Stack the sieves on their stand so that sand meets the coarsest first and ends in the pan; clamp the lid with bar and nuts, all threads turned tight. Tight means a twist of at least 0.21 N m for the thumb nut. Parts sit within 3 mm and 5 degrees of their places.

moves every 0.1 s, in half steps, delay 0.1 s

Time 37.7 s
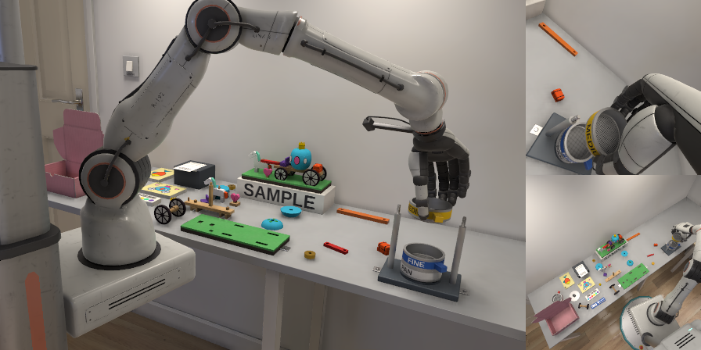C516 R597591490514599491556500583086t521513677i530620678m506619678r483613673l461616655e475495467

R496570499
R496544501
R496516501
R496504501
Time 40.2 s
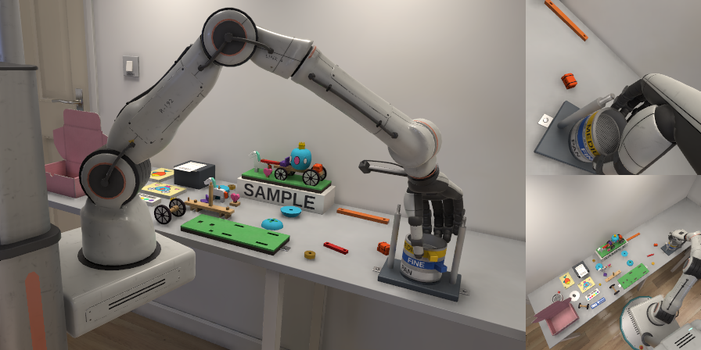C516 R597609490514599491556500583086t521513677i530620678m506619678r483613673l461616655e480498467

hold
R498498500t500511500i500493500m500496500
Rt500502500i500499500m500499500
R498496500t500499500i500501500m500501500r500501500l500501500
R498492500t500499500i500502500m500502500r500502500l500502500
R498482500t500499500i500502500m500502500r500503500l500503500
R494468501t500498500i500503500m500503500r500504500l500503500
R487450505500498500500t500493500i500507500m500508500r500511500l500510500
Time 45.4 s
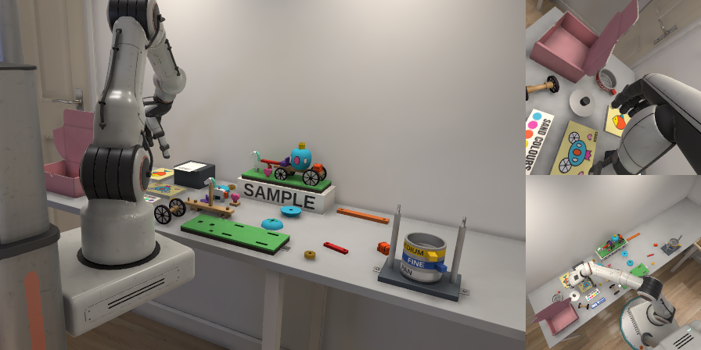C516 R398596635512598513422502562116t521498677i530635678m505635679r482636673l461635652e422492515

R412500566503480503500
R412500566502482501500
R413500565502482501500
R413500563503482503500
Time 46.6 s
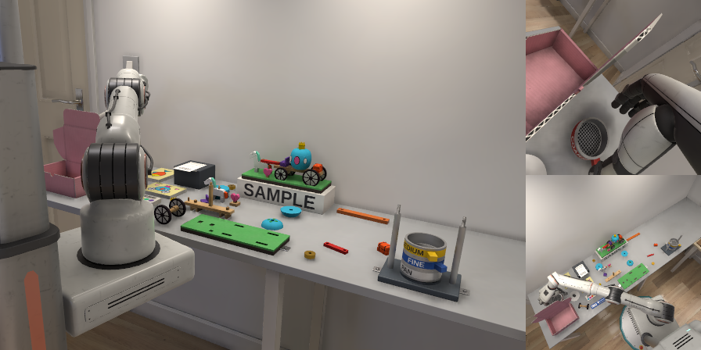C516 R353611668506599515405501532116t521498677i530635678m505635678r482636673l461635652e405545551

R499538502
R500518498
hold
hold
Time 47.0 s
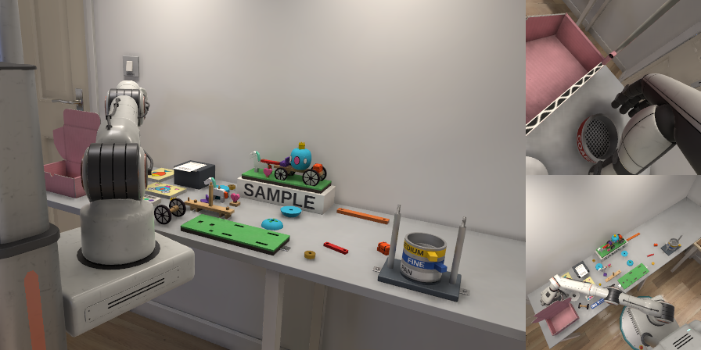C516 R352619669506599516405501532116t521498677i530635678m505635678r482636673l461635652e405546552

hold
R501498498
hold
R503502497t500504500i500496500m500495500r500496500l500495502
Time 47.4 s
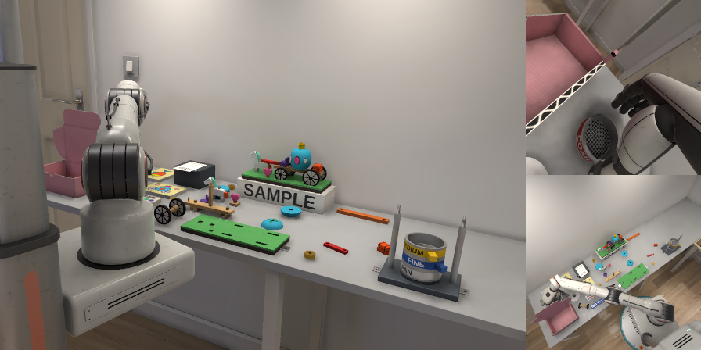C516 R352619669506598516405500532116t521498677i530635678m505635678r482636673l461635652e405546552

R504510499502498501500t500510500i500490500m500490500r500490500l500490503
R504520499t500510500i500489500m500489500r500489500l500489503
R503530497t500510500i500490500m500488500r500489500l500494501
R503532497t500510500i500490500m500495500r500490500l499501499
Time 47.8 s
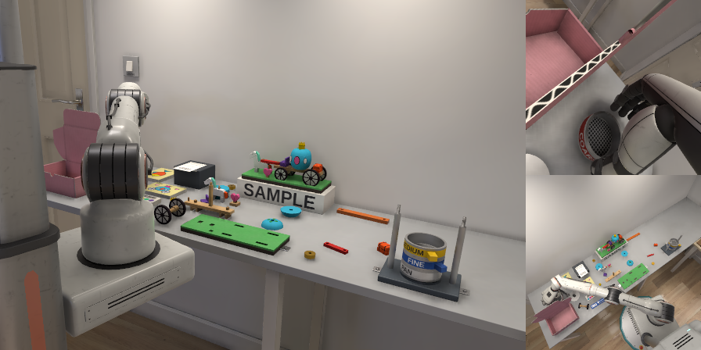C516 R353624669505598517405500532094t521508677i530624678m505623679r483624673l462619657e405547552

R501526498t500509500i500496500m500495500r500496500
R501516498t500498500i500501500m500499500r500495500l499504498
Rt501504500i499498500m500497499l499501498
Rt501512500i499493500m500495499
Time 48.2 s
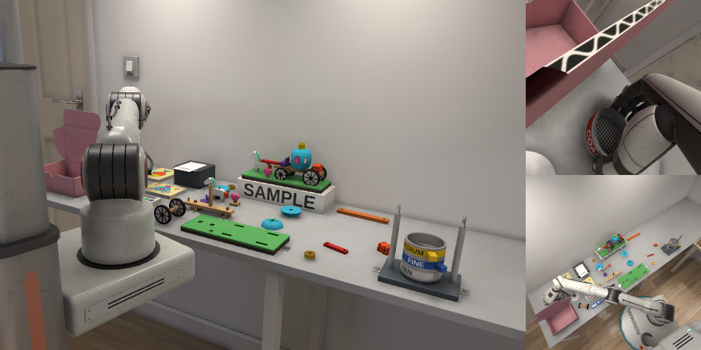C516 R353628670505598517405500532090t521510677i530622678m505620678r483617673l462619657e405549553

Rt501518499i500491500m500494499l499500498
hold
Rt500518499i500489499m501492499r500498500l500498500
Rm501491499r500497500l500497500
hold
Rt500518499
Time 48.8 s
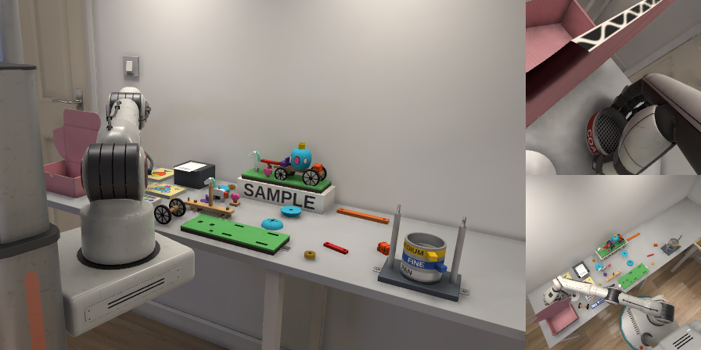C516 R353628670505598517405499532086t522512677i530620678m506620678r483613673l461616655e405549553

hold
hold
R502496493
hold
hold
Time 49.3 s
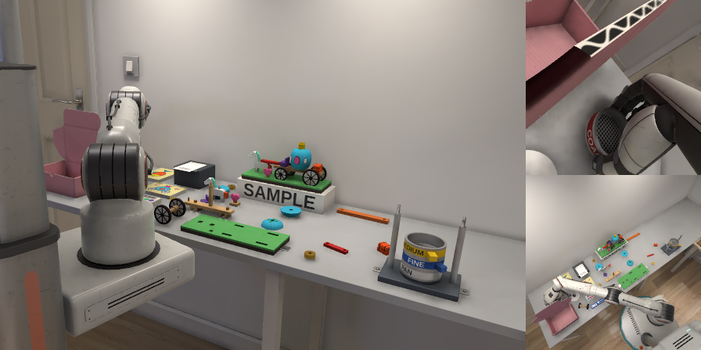C516 R353628669505598517405499532086t521512677i530620678m506620678r483613673l461616655e405547552

hold
R501482496
R502464493
R510440489500502500500
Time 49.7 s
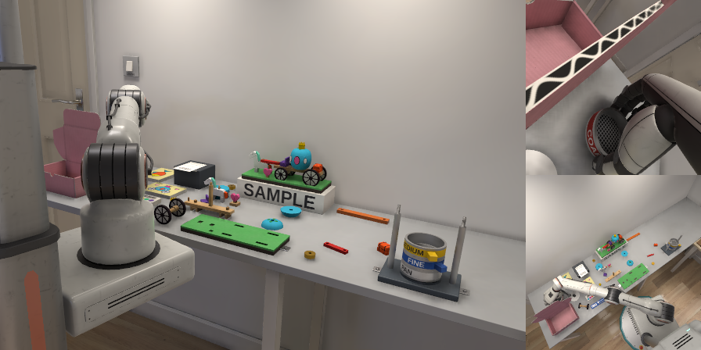C516 R353625669505598517405499532086t521512677i530620678m506620678r483613673l461616655e406545552

R520430482500504500500
R536432472500508500500
R552444460500510500500
R563460449500514500500
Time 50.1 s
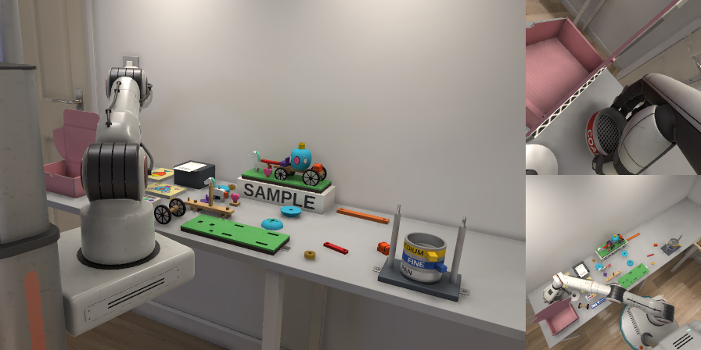C516 R361612664506598517407499537086t521512677i530620678m506620678r483613673l461616655e409526545

R572472441498516499500
R579480437498516499500
R585482435498518499500
R587484435498518499500
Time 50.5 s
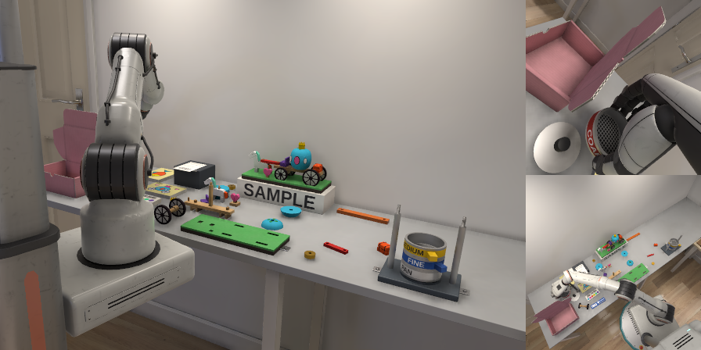C516 R378607651508598517413499549086t521512677i530620678m506620678r483613673l461616655e416506532

R586482433498518499500
R586482433498518499500
R586482433498518499500
R588484434498518499500
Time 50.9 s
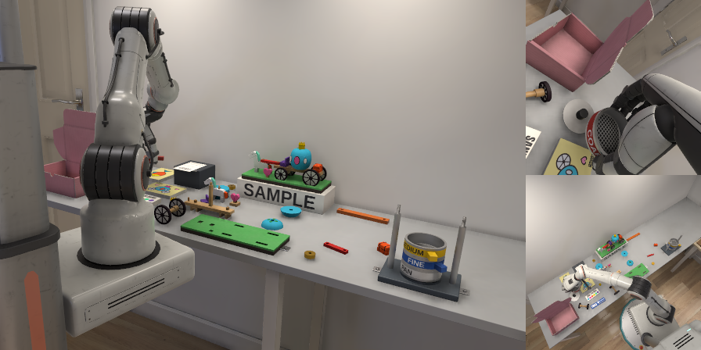C516 R397603637510598516420498560086t521512677i530620678m506620678r483613673l461616655e422494518

R588484434498520499500
R587484435498520499500
R587482435498518499500
R587482435498518499500
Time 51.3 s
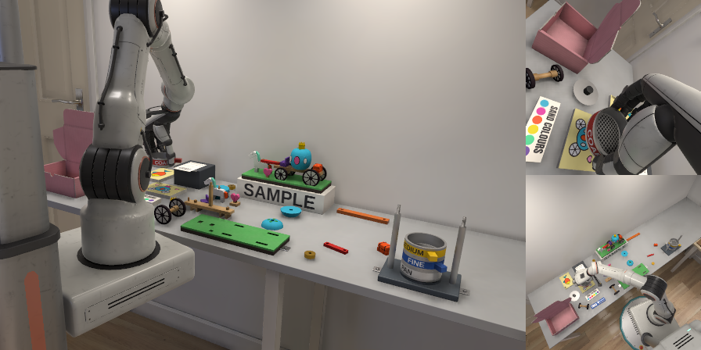C516 R416600623512598514430498571086t521512677i530620678m506620678r483613673l461616655e427486503

R587482435498518499500
R587484437497518497500
R589484436497518497500
R588484434498518499500
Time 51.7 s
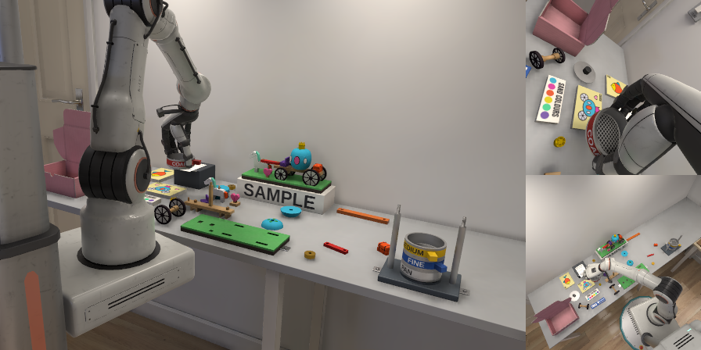C516 R435596609514598512441498580086t521512677i530620678m506620678r483613673l461616655e429481490

R588482434498520499500
R589482436496520499500
R587482437496518499500
R589482436498518499500
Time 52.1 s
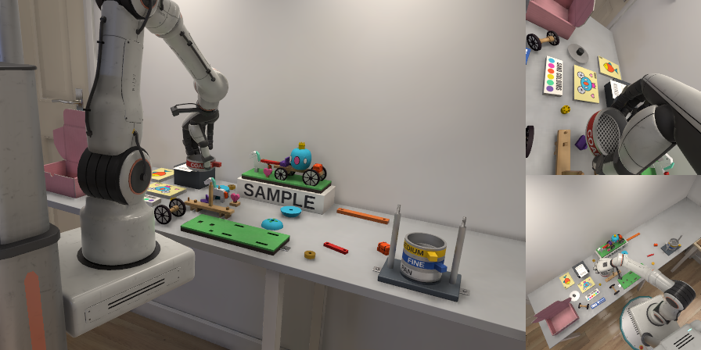C516 R453593595515598510453499588086t521512677i530620678m506620678r483613673l461616655e428479478

R591482436498520499500
R591482436498520499500
R589484436497520497500
R589482436497518497500
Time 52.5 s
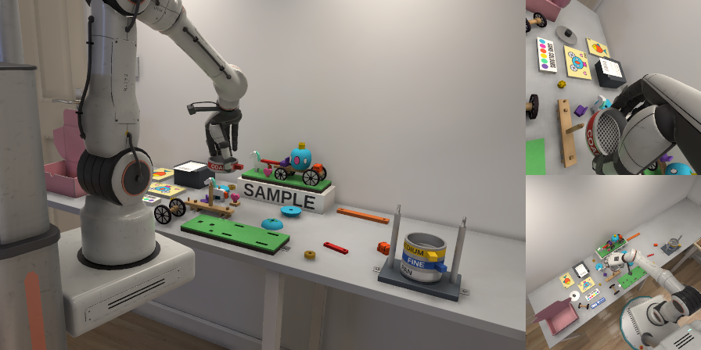C516 R473589581516598508466498594086t521512677i530620678m506620678r483613673l461616655e426478471

R589482436498518499500
R589482438498520499500
R591482438496520499500
R591482436496518499500
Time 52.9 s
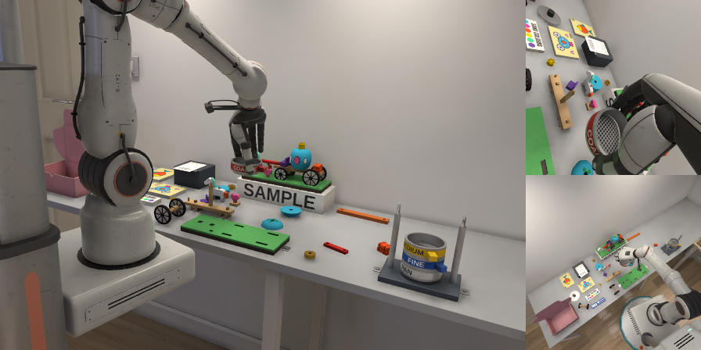C516 R492586567517598505480498598086t521512677i530620678m506620678r483613673l461616655e424478468

R591482436498518499500
R591482436497520497500
R591482438497520497500
R591482436498520499500
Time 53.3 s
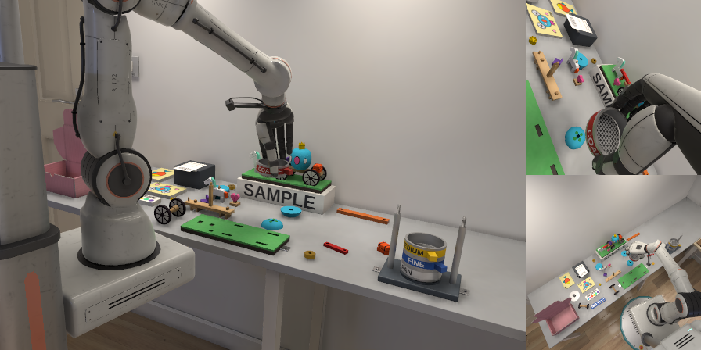C516 R511583553518598502494499600086t521512677i530620678m506620678r483613673l461616655e425478468

R591482436498518499500
R589482436498518499500
R589480438498520499500
R591480438498520499500
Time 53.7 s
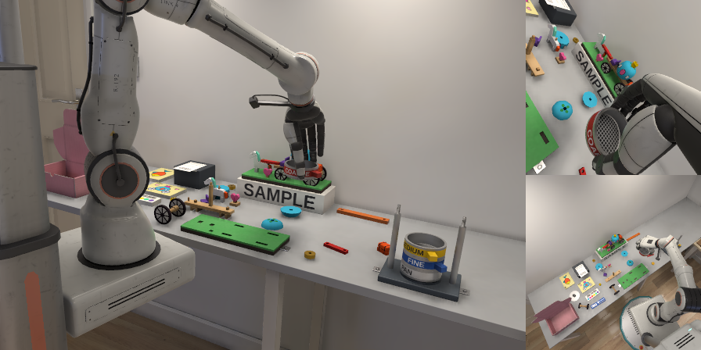C516 R530579539517598500508499600086t521512677i530620678m506620678r483613673l461616655e430478470

R591482436498520499500
R589482436498520499500
R591480436498518499500
R593480435500518498500
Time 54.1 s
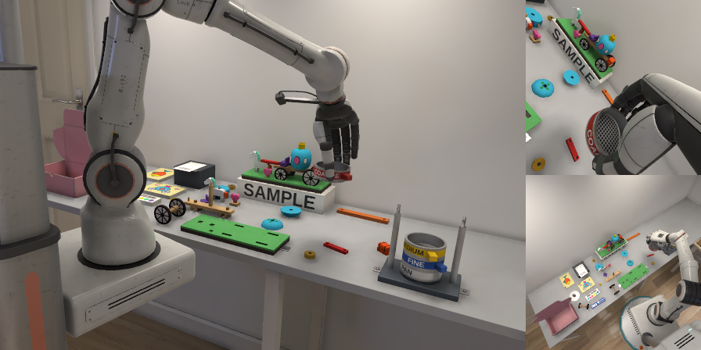C516 R549575525517599497523499597086t521512677i530620678m506620678r483613673l461616655e439480471

R591482436500520498500
R587482437497520497500
R587480437497520497500
R589480436500520498500
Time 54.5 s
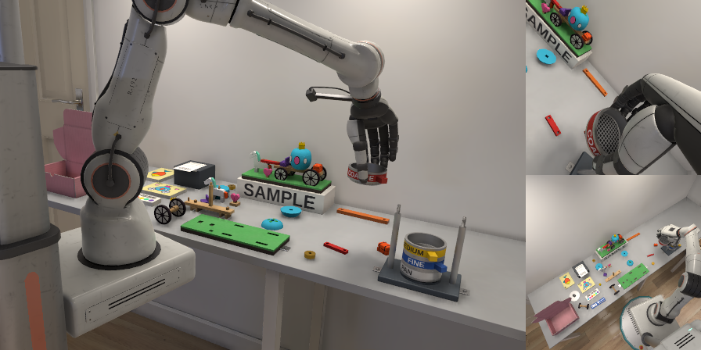C516 R568572511516598494537500593086t521512677i530620678m506620678r483613673l461616655e450482470

R589482436500518498500
R586486439499518496500
R580492442499518496500
R570508449499516496500
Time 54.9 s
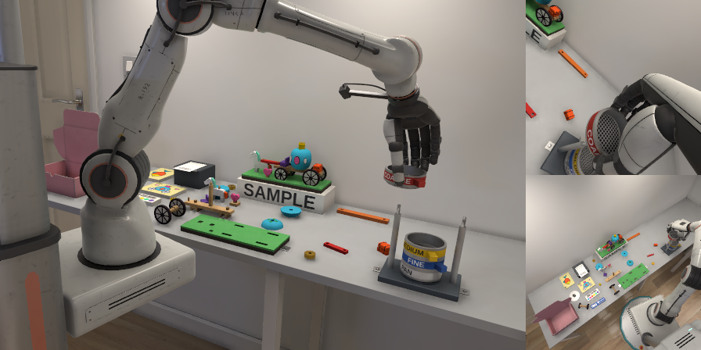C516 R586570498515599492549499587086t521512677i530620678m506620678r483613673l461616655e462487468

R558528459500512498500
R540550471500508498500
R526568481499506496500
R514584490
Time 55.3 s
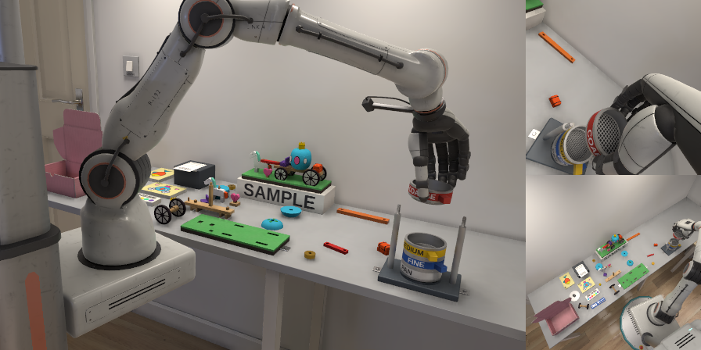C516 R596580491515599491555499583086t521512677i530620678m506620678r483613673l461616655e471492467

R505588497
R498574500
R496550501
R498522500
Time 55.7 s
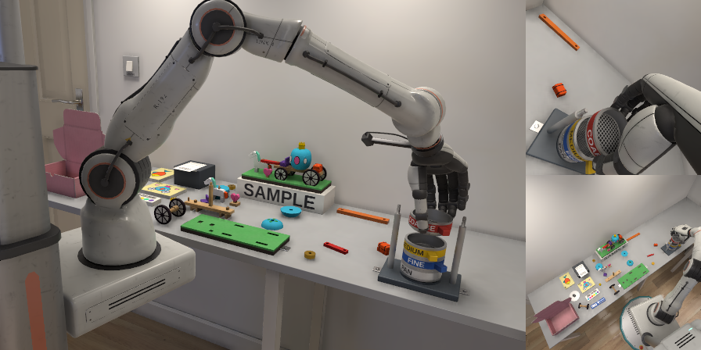C516 R597596490516598491556499583086t521512677i530620678m506620678r483613673l461616655e475495467

R498506500
hold
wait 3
R496498501
R495498503
